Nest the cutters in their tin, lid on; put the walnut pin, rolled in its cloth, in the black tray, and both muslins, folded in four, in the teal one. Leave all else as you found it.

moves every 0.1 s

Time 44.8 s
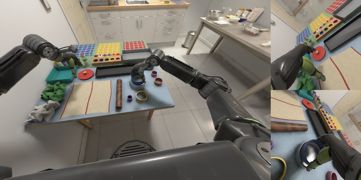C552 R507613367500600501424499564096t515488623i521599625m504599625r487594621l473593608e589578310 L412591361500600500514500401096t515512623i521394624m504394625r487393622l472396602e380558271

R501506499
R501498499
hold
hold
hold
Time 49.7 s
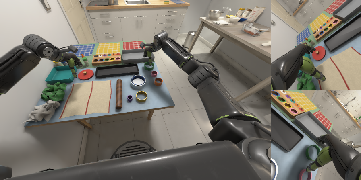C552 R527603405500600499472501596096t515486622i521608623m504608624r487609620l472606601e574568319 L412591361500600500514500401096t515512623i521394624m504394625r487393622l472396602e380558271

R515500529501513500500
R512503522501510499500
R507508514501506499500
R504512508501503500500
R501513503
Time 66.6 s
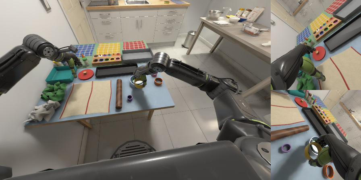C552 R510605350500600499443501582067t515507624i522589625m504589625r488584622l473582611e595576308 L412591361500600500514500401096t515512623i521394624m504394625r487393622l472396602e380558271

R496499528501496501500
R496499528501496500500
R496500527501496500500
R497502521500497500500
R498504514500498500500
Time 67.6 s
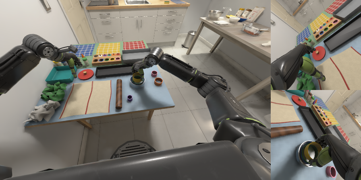C552 R507610368500600499436500577067t515507624i522589625m504589625r488584622l473582611e587577311 L412591361500600500514500401096t515512623i521394624m504394625r487393622l472396602e380558271

hold
hold
hold
R501499498
R502500498
R502502498
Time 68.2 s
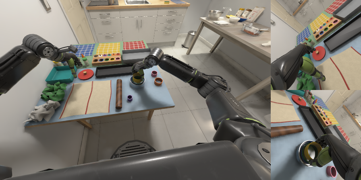C552 R508610368500600499436500577067t515507624i522589625m504589625r488584622l473583611e588577311 L412591361500600500514500401096t515512623i521394624m504394625r487393622l472396602e380558271

R502503498
R501503498
R501504498
R501505499
R501505499
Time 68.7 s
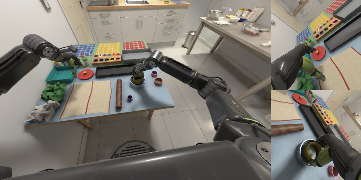C552 R508613368500600500436500577067t515507624i522589625m504589625r488584622l473583611e588579310 L412591361500600500514500401096t515512623i521394624m504394625r487393622l472396602e380558271

R500504499
R500503499
hold
R501500499
R501500499t501514499i499491500m501496500l499502498
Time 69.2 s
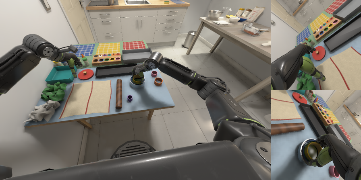C552 R508615367500600499436500577067t515507624i522589625m504589625r488584622l473583611e588579310 L412591361500600500514500401096t515512623i521394624m504394625r487393622l472396602e380558271

hold
hold
hold
Rt500506500i499496500m500498500
R501498499t500499500i500501500m500501500l500499501
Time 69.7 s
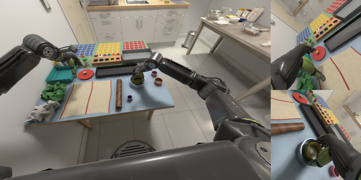C552 R508615367500600499436500577067t515507624i521590625m504589626r488584622l472585609e588580310 L412591361500600500514500401096t515512623i521394624m504394625r487393622l472396602e380558271

Rt500498500i500502500m500502500r500503500l500501501
Rt500496500i500504500m500504500r500505500l501502501
R500498500t500493500i500505500m500506500r500510500l501506499
Rt500494500i500503500m500503500l500507498
Rt500497500l500507498
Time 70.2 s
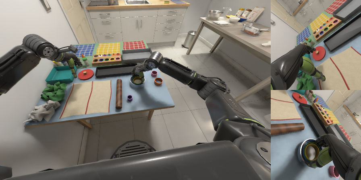C552 R508615368500600500436500577080t515500624i521595625m504595626r488592622l473591609e588579310 L412591361500600500514500401096t515512623i521394624m504394625r487393622l472396602e380558271

Ri500499500m500499500
hold
R501498499
Rl499502499
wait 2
R501497499t500499500i500501500m500501500r500502500l499504498
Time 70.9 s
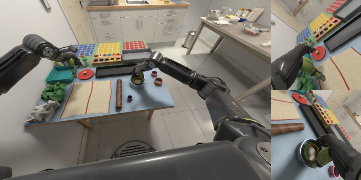C552 R508614368500600499436500577079t515500624i521594625m504594626r488594622l473592608e588579310 L412591361500600500514500401096t515512623i521394624m504394625r487393622l472396602e380558271

R501494499
R501489499
R501486499e501491503
R502484499
R506483500
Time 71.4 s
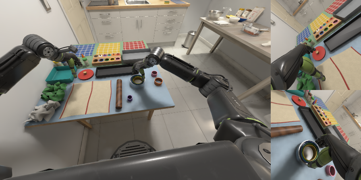C552 R508608367500600500436500577081t515499624i521595625m504595626r488596622l473592608e588576311 L412591361500600500514500401096t515512623i521394624m504394625r487393622l472396602e380558271

R514487500500503500500
R523491500500507500500
R528496500500508500500
R530498500500508500500
R531499500500508500500
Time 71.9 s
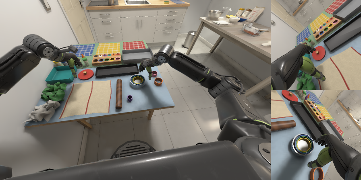C552 R520605368500600500445500583081t515499624i521595625m504595626r488596622l473592608e596574307 L412591361500600500514500401096t515512623i521394624m504394625r487393622l472396602e380558271

R531499500500508500500
R531500500500508500500
R531500500500508500500
R531499500500508500500
R529499500500508500500
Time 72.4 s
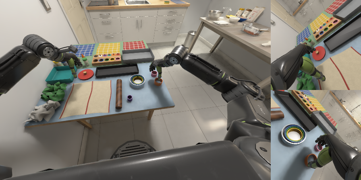C552 R539605368499600500460500592081t515499624i521595625m504595626r488596622l473592608e607573300 L412591361500600500514500401096t515512623i521394624m504394625r487393622l472396602e380558271

R524502500500507500500
R518505500500505500500
R510508500
R504510499
R500509499
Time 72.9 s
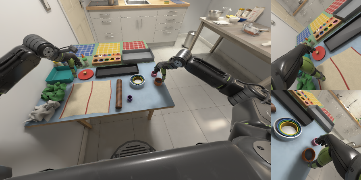C553 R543611368499600500465500594081t515499624i521595625m504595626r488596622l473592608e609575296 L410592361500600500514500401096t515512623i521394624m504394625r487393622l472396602e379559270

R500505499
R500502499
hold
hold
hold
R501502498t501503501i500497501r500497500l500502499e501497500
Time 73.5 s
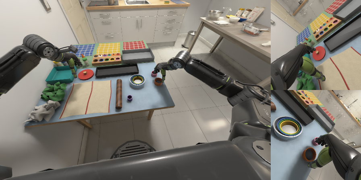C553 R543612368499600500465500594081t515499624i521595625m504595626r488596622l473592608e609575295 L410592361500600500514500401096t515512623i521394624m504394625r487393622l472396602e379559270

R502505498t501508501i500495501m500498500
R503510497t500502500i500498500m500499500
R504514497t500505500i500497500m500499500
R503516497t500497500i500502500l499503499
R501516498t500498500i500501500m500498500
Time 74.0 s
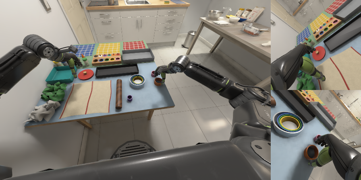C553 R545617368499600500465500594073t515504625i521591626m504594626r488593622l473591608e610576294 L410592361500600500514500401096t515512623i521394624m504394625r487393622l472396602e379559270

R500513499
R500508499m500499500
hold
R500500499
hold
hold
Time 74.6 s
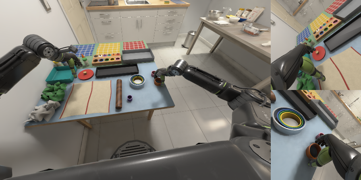C553 R545623367499600500465500594076t515501625i521592626m504592626r488593622l473594607e610578293 L410592361500600500514500401096t515512623i521394624m504394625r487393622l472396602e379559270

Rt500509500i500489500m500488500r500488500l500488502
hold
Rt500509500i500490500m500488500r500488500l500488501
Rt500508500r500495500l500497500
Rt500498500i500500499m500498500r500495500l500496500
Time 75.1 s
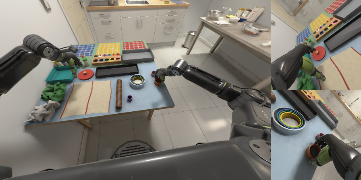C553 R545623367499600500465500594055t515510625i521582626m504580626r488579622l473580610e610578293 L410592361500600500514500401096t515512623i521394624m504394625r487393622l472396602e379559270

Rt500502499i500498499m500499499
Rt500507499i500495499m500498499
Rt501512499i500494500m500498499
hold
Rt501513499i499491500m500494500r500496500l500497500
